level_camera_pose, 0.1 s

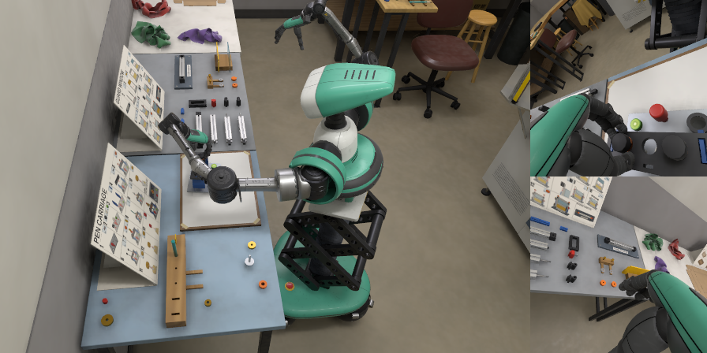R 166 958 1683, 0 100 -1, -92 1 38, 96, tips 15 -12 123, 21 106 124, 4 106 125, -13 107 122, -28 104 102. L -181 1192 1201, -1 100 -1, -86 -1 -52, 24, tips 17 -28 124, 23 -67 125, 6 -65 125, -11 -43 56, -22 -41 51. Base. Camera 1286, 5 73 68, 100 -6 0
R541740671500600499408501538096t500500500i500500500m500500500r500500500l500500500 L455798550499600499414499448024t500500500i500500500m500500500r500500500l500500500 B500500500

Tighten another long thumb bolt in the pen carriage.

R542739671500600499408500538096 L455798550500600500446500416031t499504500i500497500m500496500r500502505l500502504
